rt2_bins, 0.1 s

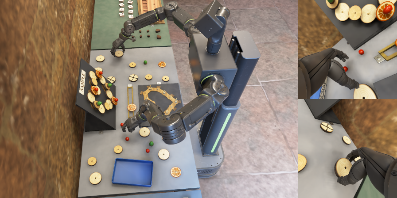R 535 -421 52, 0 -1 -100, 91 42 0, 55, tips 13 6 104, 20 74 105, 5 73 105, -8 34 51, -17 33 46. L 465 184 54, 0 0 -100, -99 -14 1, 73, tips 13 3 104, 20 -82 105, 5 -82 105, -8 -34 54, -18 -32 50. Base. Camera 435 893 1259, -5 -60 -80, -100 8 1

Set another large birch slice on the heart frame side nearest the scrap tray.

0 113 140 128 128 128 142 127 128 128 128 128 128 128 128 128 128 128 128 128 128 128 127 140 143 128 128 128 125 24 128 128 128 128 128 128 128 128 128 128 128 128 128 128 128 128 128 128
